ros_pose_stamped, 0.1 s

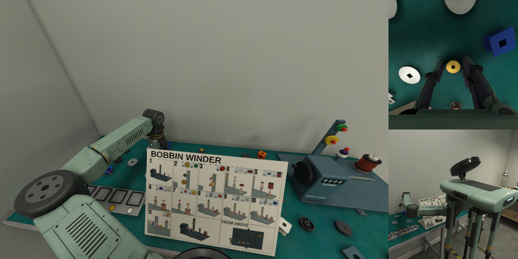R 700 253 24, 0 0 -100, 88 -48 0, 42. Base. Camera 243 12 554, 80 11 -58, 14 -99 0
pose: {position: {x: 0.6995, y: 0.2532, z: 0.0236}, orientation: {x: 0.860, y: 0.510, z: 0.000, w: 0.002}}
gripper: {position: 0.0425}
base: {forward: 0.0000, left: 0.0000, turn_left: 0.000}

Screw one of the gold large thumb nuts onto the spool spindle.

pose: {position: {x: 0.6996, y: 0.2531, z: 0.0239}, orientation: {x: 0.860, y: 0.510, z: 0.000, w: 0.002}}
gripper: {position: 0.0205}
base: {forward: 0.0000, left: -0.0002, turn_left: 0.000}
